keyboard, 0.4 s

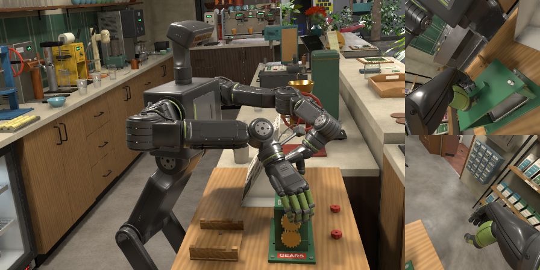R 207 518 1013, 18 98 4, 35 -2 -93, 30, tips 15 25 125, 21 69 126, 4 69 126, -12 70 122, -28 72 110. L 236 581 1323, -10 97 -20, 97 5 -25, 10, tips 15 -33 124, 21 -58 125, 3 -58 125, -12 -57 122, -28 -56 109. Base. Camera 767, -2 28 96, 100 7 0

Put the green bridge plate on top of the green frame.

R> d8 f5 w13 j1 z18 thumb 0 -5 0 index 0 5 0 middle 0 5 0 ring 0 5 0 little 0 4 0 L> f1 z9 thumb 2 27 9 index 1 -18 5 middle -1 -12 3 ring -1 -9 1 little -1 -7 0
